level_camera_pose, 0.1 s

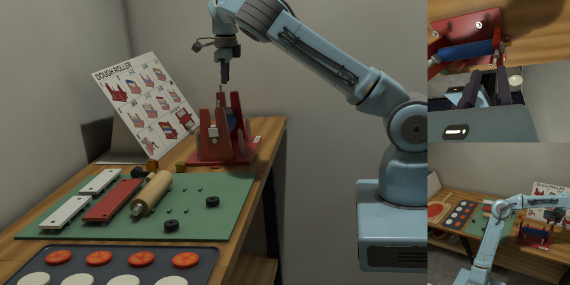R 8 269 1558, -9 100 1, 18 0 98, 32. Base. Camera 469, -3 29 96, 99 11 0
R502567640491600501518500598032 B500500500

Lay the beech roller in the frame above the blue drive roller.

R497566630492600502508499600032
